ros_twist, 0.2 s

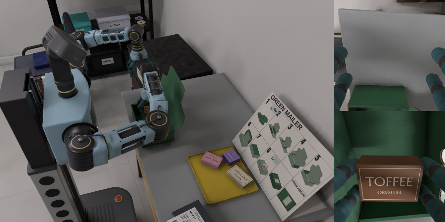R 379 132 889, -1 -2 -100, -99 11 1, 65, tips 19 -40 131, 19 41 131, -19 40 131, -19 -41 131. L 390 408 936, 3 1 -100, 100 6 3, 95, tips 18 56 131, 19 -56 131, -19 -56 131, -19 56 131. Base. Camera 173 -907 1815, 20 72 -66, 96 -28 -2

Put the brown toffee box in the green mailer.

right_twist: {linear: {x: 0.007, y: 0.076, z: -0.134}, angular: {x: 0.03, y: -0.01, z: 0.26}}
right_gripper: {position: 0.050}
right_thumb: {thumb_x: 0.000, thumb_y: 0.000, thumb_z: 0.000}
right_index: {index_x: 0.000, index_y: 0.000, index_z: 0.000}
right_middle: {middle_x: 0.000, middle_y: 0.000, middle_z: 0.000}
right_ring: {ring_x: 0.000, ring_y: 0.000, ring_z: 0.000}
left_twist: {linear: {x: 0.000, y: 0.000, z: 0.000}, angular: {x: 0.00, y: 0.00, z: 0.00}}
left_gripper: {position: 0.096}
left_thumb: {thumb_x: 0.000, thumb_y: 0.000, thumb_z: 0.000}
left_index: {index_x: 0.000, index_y: 0.000, index_z: 0.000}
left_middle: {middle_x: 0.000, middle_y: 0.000, middle_z: 0.000}
left_ring: {ring_x: 0.000, ring_y: 0.000, ring_z: 0.000}
cmd_vel: {linear: {x: 0.000, y: 0.000}, angular: {z: 0.00}}
